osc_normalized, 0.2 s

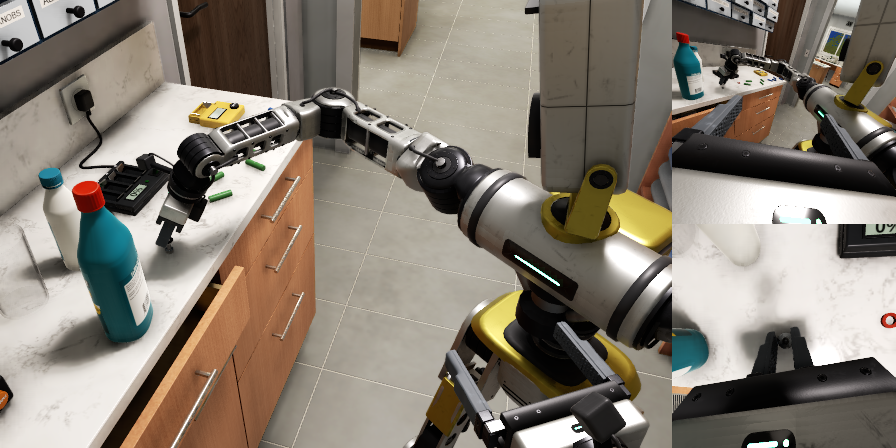R 427 -580 41, 35 -30 -89, -66 -75 0, 20. L 326 101 300, -38 -92 -7, -92 38 4, 110. Camera 683 268 748, -48 -61 -63, -79 62 1

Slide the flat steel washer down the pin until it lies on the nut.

[0.000, 0.000, -0.004, 0.000, 0.000, 0.000, 1.00, 0.000, 0.000, 0.000, 0.000, 0.000, 0.000, -1.00]
